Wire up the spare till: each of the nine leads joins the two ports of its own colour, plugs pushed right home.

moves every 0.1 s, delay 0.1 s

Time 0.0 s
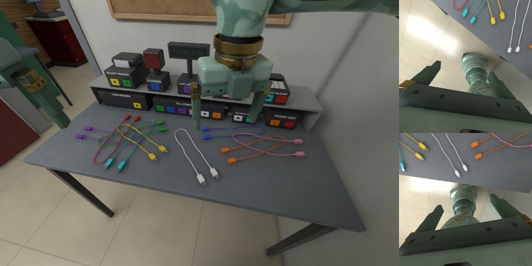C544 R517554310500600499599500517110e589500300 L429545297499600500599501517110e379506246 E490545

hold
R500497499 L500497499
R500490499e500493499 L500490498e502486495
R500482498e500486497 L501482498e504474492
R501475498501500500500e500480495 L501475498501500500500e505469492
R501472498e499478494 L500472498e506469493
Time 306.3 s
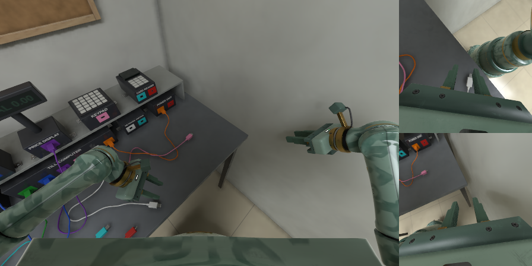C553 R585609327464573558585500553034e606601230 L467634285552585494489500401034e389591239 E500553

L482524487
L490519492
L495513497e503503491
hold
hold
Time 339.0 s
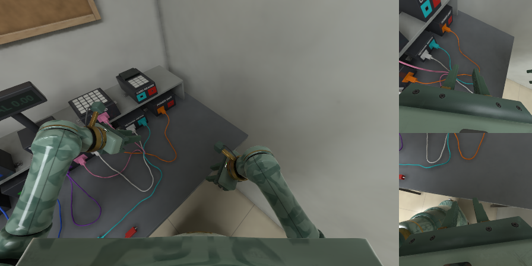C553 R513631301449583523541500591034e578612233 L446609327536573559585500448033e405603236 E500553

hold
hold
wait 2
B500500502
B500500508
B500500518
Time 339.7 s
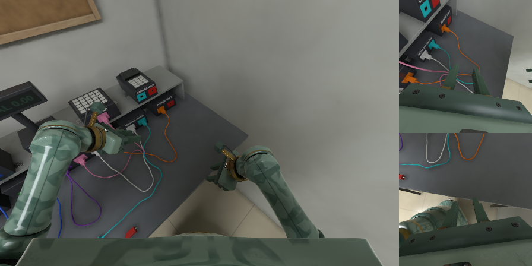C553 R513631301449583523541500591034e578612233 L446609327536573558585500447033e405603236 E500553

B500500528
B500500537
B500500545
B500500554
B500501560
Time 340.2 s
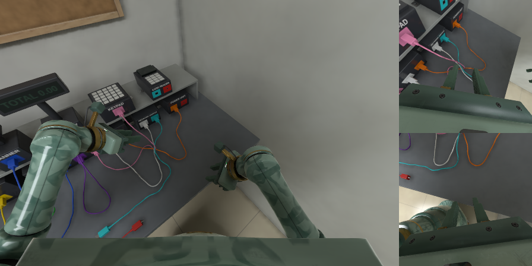C553 R513631301449583523541500591034e578612233 L446609327536573558585500447033e405603236 E500553

B500501567
B500500572
B500500577
L501499499 B500500579
B501500581
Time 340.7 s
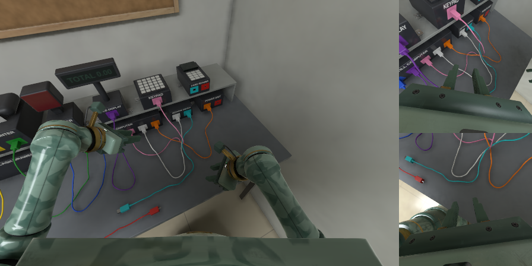C553 R513631301449583523541500591034e578612233 L446609327536573558585500447033e405603236 E500553

B501501583
B500501583
B500500581
B500500579
B500501575
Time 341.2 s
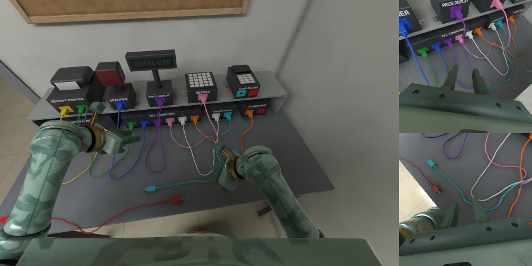C553 R513631301450583523541500591034e578612233 L446609327536573558585500447033e405603236 E500553

B500501570
B500500564
B500500558
B500500550
B500500541
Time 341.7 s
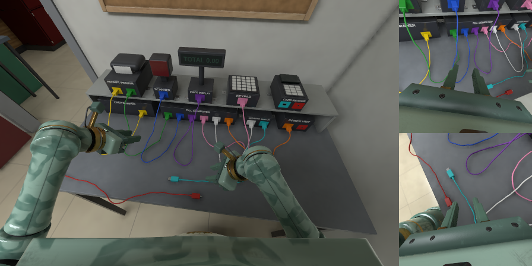C553 R513631301449583523541500591034e578612233 L446609327536573558585500447033e405603236 E500553

B500500533
B500500523
B500500514
hold
hold
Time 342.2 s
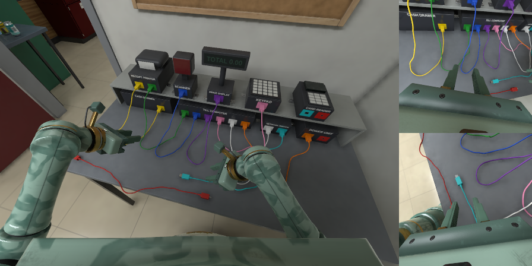C553 R513631301449583523541500591034e578612233 L446609327536573558585500447033e405603236 E500553

hold
hold
R491501502500498499500
R481503505499495499500
R466507509499492498500
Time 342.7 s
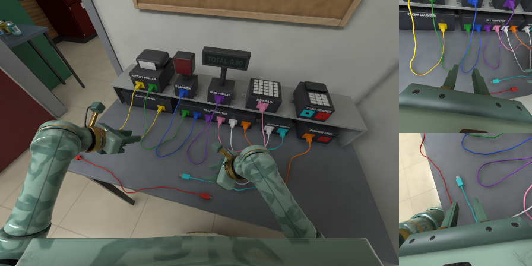C553 R510631302450584522539499592034e577612234 L446609327536573558585500447033e405603236 E500553

R457511511499489497500
R457517511499489497500e469498526
R465522509499491497500e474497519
R478521505500494499500e485498509
R491515502
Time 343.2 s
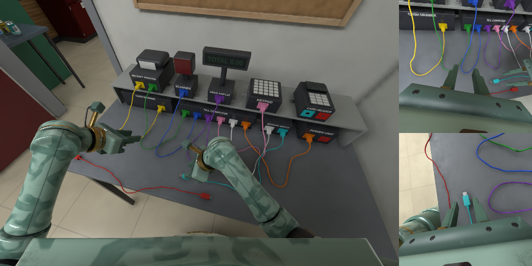C553 R491640307451586511522500597034e563611247 L446609327536573558585500447033e405603236 E500553

R498508500
R500503500500500500500
hold
hold
R500502500
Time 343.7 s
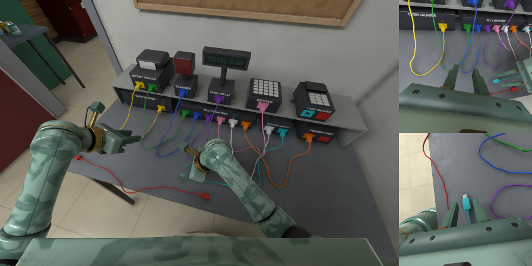C553 R489643307450586510521500598034e562611248 L446609327536573558585500447033e405603236 E500553

R499506500
R498512499500500499500
R498516499
R499517499
R499516499
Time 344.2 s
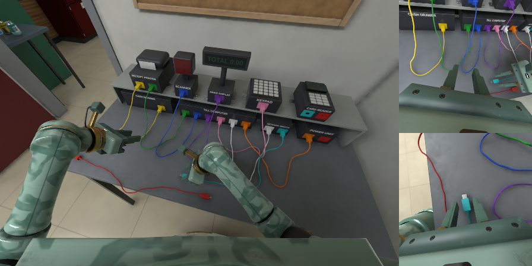C553 R489649307451587510521500598034e562611247 L446609327536573558585500447033e405603236 E500553

R500511500
R500507500
hold
hold
hold
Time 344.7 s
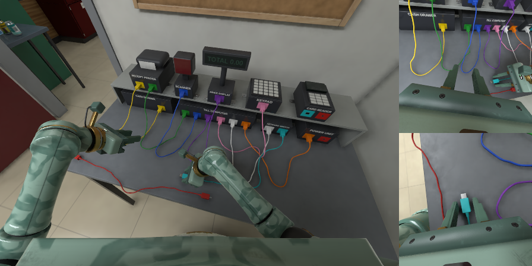C553 R488654307451587511521500598034e562611247 L446609327536573558585500447033e405603236 E500553

R500500500500501500466
hold
R500499500500500500500
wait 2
R500500499
hold
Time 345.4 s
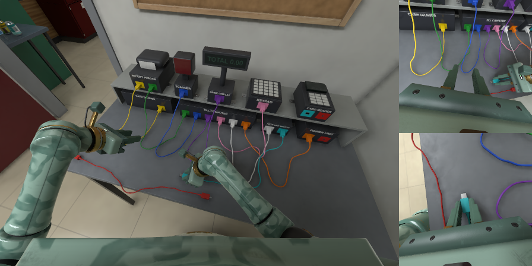C553 R488653307451587511522500598018e562611247 L446609327536573558585500447033e405603236 E500553

hold
hold
R501493500
R502485500500501500500
R507473502500503500500
R514465503500505500500
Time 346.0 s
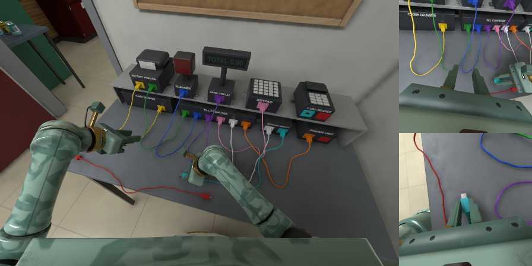C553 R489651307451587511522500598018e562611247 L446609327536573558585500447033e405603236 E500553

R525463505500510500500
R536465507500514500500e509502492
R544470509500518500500
R549476510500520500500
R553481511499521500500
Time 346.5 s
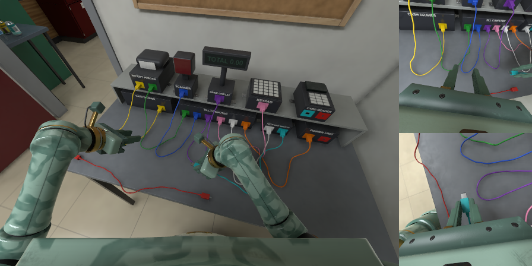C553 R504632310454586521542500591018e567612244 L446609327536573558585500447033e405603236 E500553

R555485511499522500500
R557489511500523499500e517499487
R557493511500523499500e515499486
R558495511500523499500e515499488
R558495511500523500500e515498490
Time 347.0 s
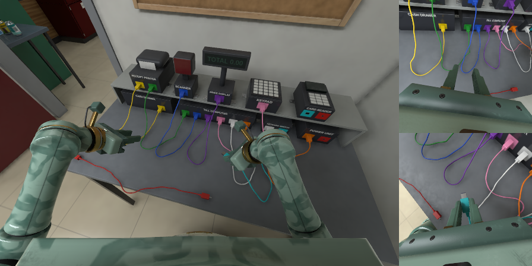C553 R532625316466587537574500568018e576612238 L446609327536573558585500447033e405603236 E500553

R559494511500523500500e514498493
R558493510500522500500e512498496
R558491509500522499500
R557489509500523499500
R556487509500523499500
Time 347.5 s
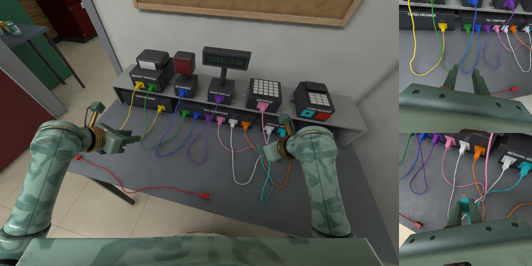C553 R563622322483587547595500533018e584611235 L446609327536573558585500447033e405603236 E500553

R556486510500522500500
R556487510500521500500e508496513
R555487511500521499500
R550489515500519499500
R543492520500516499500
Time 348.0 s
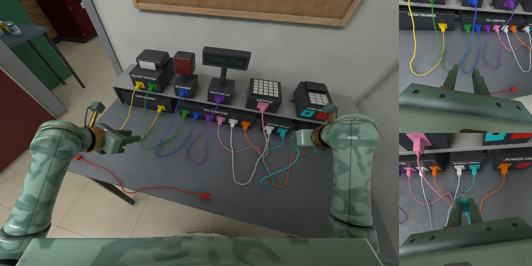C553 R593615327503587550600500493018e589608241 L446609327536573558585500447033e405603236 E500553

R533496526500511500500
R523499529501506500500
R514500524501503499500
R507501516
R501501508
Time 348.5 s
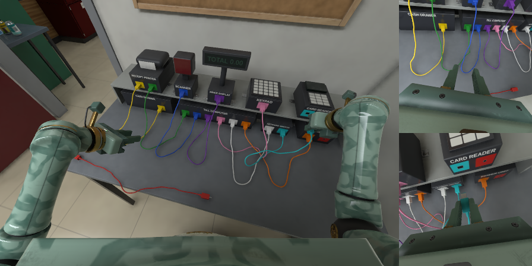C553 R609613339513587548597500475018e594604252 L446609327536573558585500447033e405603236 E500553

hold
hold
hold
hold
hold
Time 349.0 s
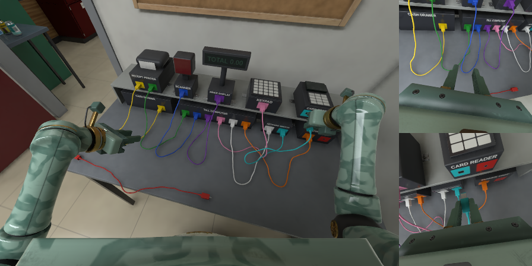C553 R610613342513586549597500475018e594603254 L446609327536573558585500447033e405603236 E500553

R501499503
R503499508
R506499514
R507498519
R508498521501501500500
